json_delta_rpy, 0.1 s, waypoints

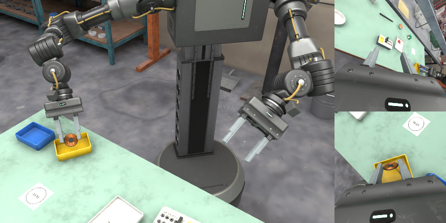R 412 -576 65, 61 8 -79, 13 -99 0, 42. L 682 -135 199, 41 -74 -54, -55 -67 50, 60. Camera 1167 -399 715, -78 14 -61, 18 98 0

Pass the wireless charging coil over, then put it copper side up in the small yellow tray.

{"right": {"position": {"x": -0.5, "y": 0.5, "z": -8.4}, "rotation": {"roll": 0.0, "pitch": -0.1, "yaw": 0.1}, "grip": 0.33}, "left": {"position": {"x": -0.1, "y": 0.0, "z": -0.6}, "rotation": {"roll": 0.0, "pitch": -0.1, "yaw": 0.0}}}
